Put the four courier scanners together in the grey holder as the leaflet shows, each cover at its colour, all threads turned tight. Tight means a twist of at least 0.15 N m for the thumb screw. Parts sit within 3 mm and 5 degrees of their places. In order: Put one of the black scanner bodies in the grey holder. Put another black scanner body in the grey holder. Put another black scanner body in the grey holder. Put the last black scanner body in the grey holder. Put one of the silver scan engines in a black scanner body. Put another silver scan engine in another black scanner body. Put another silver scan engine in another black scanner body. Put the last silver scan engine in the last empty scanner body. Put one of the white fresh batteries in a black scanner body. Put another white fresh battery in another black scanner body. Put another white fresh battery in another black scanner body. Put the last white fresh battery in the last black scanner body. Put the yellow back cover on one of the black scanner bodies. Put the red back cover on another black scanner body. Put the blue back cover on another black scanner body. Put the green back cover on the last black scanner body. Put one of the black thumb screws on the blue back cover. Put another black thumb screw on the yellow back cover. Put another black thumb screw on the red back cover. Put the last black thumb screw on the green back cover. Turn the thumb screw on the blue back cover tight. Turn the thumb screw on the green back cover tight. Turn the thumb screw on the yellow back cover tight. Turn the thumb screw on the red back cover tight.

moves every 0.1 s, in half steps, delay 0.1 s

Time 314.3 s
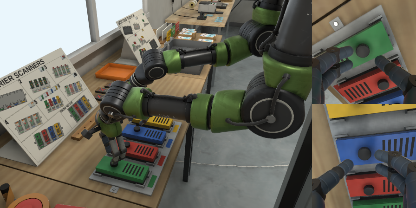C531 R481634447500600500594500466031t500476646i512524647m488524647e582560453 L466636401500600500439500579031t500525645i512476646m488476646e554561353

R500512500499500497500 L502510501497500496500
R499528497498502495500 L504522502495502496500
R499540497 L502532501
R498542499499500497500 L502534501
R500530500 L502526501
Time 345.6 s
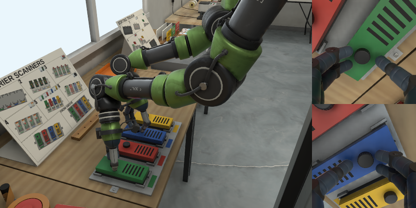C531 R482642446497600501415497553033t500475645i512524646m488525646e548549455 L467642400498600503543503410033t500526645i512476646m488476646e528554370

R502498505501366498500 L505498503499366497500
R503496504503364499500 L505498503501366498500
R503496504503364499500 L507498503503366499500
R502496505503366499500 L505496504503366499500
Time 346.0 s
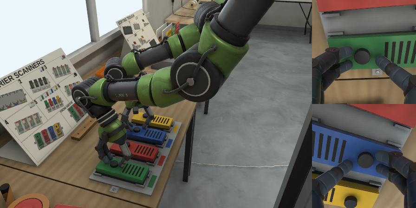C531 R482642447497600498404497471033t500475645i512524646m488525646e545547450 L467642401497600500596503472033t500526645i512476646m488476646e524553369

R502496505502366501500 L505496504503366499500
R502498505502366501500 L502498505503366499500
R500498504504366502500 L500498504502364501500
R498498504503366504500 L500498504502364501500
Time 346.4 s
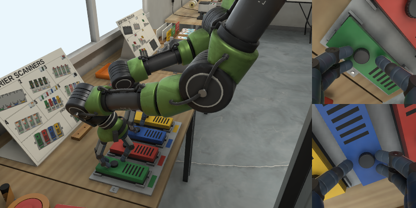C531 R482642447500600496448497414033t500475645i512524646m488525646e551550448 L467642401498600498590503544033t500526645i512476646m488476646e527555364

R497498501501364503500 L498498504502366501500
R496498500501364503500 L498498504502366501500
R494498499501364503500 L496498505501366503500
R494500499500366504500 L496498505501366503500
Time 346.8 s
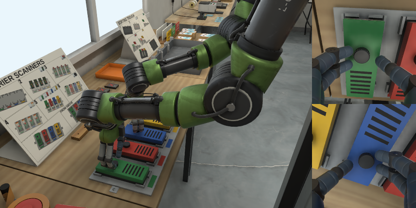C531 R482642447503600497530496405033t500475645i512524646m488525646e564556449 L467642402501600496526503597033t500526645i512476646m488476646e538558358

R496500498498374504500 L496500500500372504500
R499502497498386504500 L496502498500384504500
R499504497500414504500 L499504497500416504500
R502508496500446504500 L499508497502448505500
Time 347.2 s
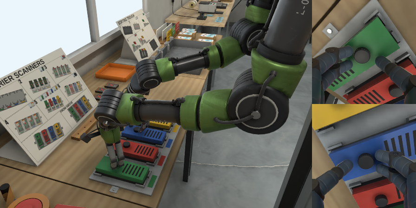C531 R481642447504600499591496458033t500475645i512524646m488525646e576559452 L466642402503600497446504584033t500526645i512476646m488476646e549560355

R504506497498474504500 L502508496501476503500
hold
hold
L503500499499500502500t500500501
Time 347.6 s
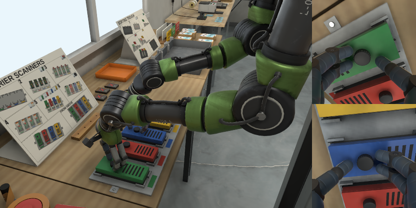C531 R481643447503600499595497468033t500475645i512524646m488525646e578560453 L466643401502600498437503578032t500525645i512476646m488476646e551561354

hold
hold
Rt500503500i500497500m500496500 Lt500496500i500504500m500503500
Ri500496500m500495500 Lt500495500i500505500m500504500
